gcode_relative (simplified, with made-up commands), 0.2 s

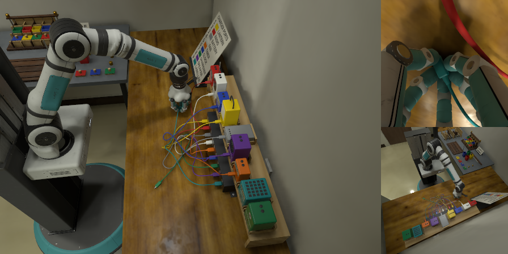R 574 196 19, 1 3 -100, -26 -97 -3, 16, tips 0 -24 146, 11 -4 148, 7 10 147, -7 9 148, -13 -4 147. Base. Camera 509 -632 906, 9 62 -78, 99 -13 1

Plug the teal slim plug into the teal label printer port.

G91 G1 X0.0 Y-0.5 Z3.8 A0.0 B0.0 C0.0 S0.1
M100 (little) 1.1 0.0 -1.0
